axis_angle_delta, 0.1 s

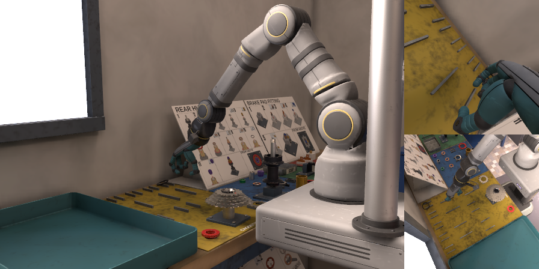R 537 2 869, -6 -4 -100, 100 4 -6, 25, tips 13 13 91, 13 65 92, 6 36 62. Camera -255 859 1147, 64 -76 -13, -77 -64 -1

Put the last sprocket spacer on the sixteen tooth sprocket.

position: 3.2 -1.3 -0.7; rotation: -0.07 -0.16 -0.98 11.7; gripper: 2.7; thumb: 0.0 -0.2 0.0; index: 0.0 0.2 0.0; middle: 0.0 0.0 -0.1
